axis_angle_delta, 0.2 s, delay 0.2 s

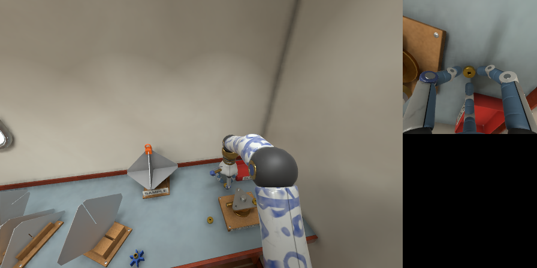R 574 121 34, 0 -1 -100, 99 14 0, 34, tips 0 -26 147, 21 12 146, -22 11 146. Base. Camera 28 165 669, 83 13 -54, 16 -99 0

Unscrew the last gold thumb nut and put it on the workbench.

position: 0.0 -0.1 5.2; rotation: 0.01 -0.02 -1.00 26.0; gripper: 3.8; thumb: 0.0 -0.1 0.0; index: 0.2 0.1 0.0; middle: -0.2 0.1 0.0
base: 0.0 0.0 0.0
